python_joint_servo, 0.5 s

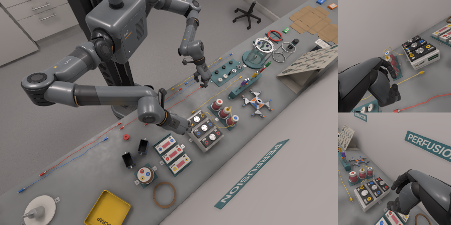R joints 32 108 -27 122 99 -43 41, 552 -320 1107, 1 32 -95, 100 0 1, 32, tips 17 23 124, 26 71 125, 6 71 124, -13 40 67. L joints 51 52 -63 123 36 -71 67, 541 29 955, -1 -6 -100, -96 28 -1, 5, tips 18 -31 107, 25 -61 108, 6 -44 74, -13 -40 66. Torso joints 664. Base. Camera 580 -574 1780, -13 38 -92, 89 45 6
right.servo_j([0.551, 1.890, -0.478, 2.129, 1.734, -0.757, 0.724])
right.gripper.move(0.032)
right.move_thumb(0.017, 0.023, 0.124)
right.move_index(0.026, 0.071, 0.125)
right.move_middle(0.006, 0.071, 0.124)
right.move_ring(-0.013, 0.040, 0.067)
left.servo_j([0.898, 0.905, -1.096, 2.142, 0.631, -1.244, 1.173])
left.gripper.move(0.005)
left.move_thumb(0.018, -0.031, 0.107)
left.move_index(0.025, -0.061, 0.108)
left.move_middle(0.006, -0.044, 0.074)
left.move_ring(-0.013, -0.040, 0.066)
torso.move(0.664)
base.move(0.000, 0.000, 0.000)

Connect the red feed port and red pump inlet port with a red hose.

right.servo_j([0.548, 2.053, -0.527, 2.062, 2.056, -0.682, 0.454])
right.move_ring(-0.013, 0.040, 0.066)
left.servo_j([0.917, 0.737, -1.251, 2.150, 0.474, -1.338, 1.249])
left.gripper.move(0.009)
left.move_thumb(0.017, -0.028, 0.108)
left.move_index(0.025, -0.065, 0.109)
